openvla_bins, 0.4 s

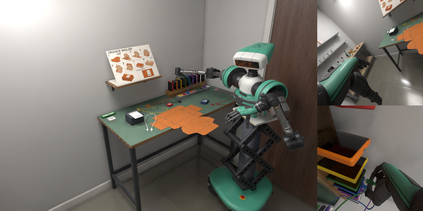R 267 -320 2410, 75 17 64, -57 -32 76, 2, tips 18 35 107, 18 58 108, 6 45 63, -10 43 56, -22 42 51. L 437 100 1258, -22 86 46, 95 30 -9, 96, tips 15 12 123, 21 -106 124, 4 -106 125, -13 -107 122, -28 -104 102. Base. Camera 1763, -4 -91 -42

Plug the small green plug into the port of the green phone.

128 133 130 128 129 129 1 128 128 128 128 128 128 128 128 128 128 128 128 128 128 128 128 128 128 128 128 128 255 128 128 128 128 128 128 128 128 128 128 128 128 128 128 128 128 128 128
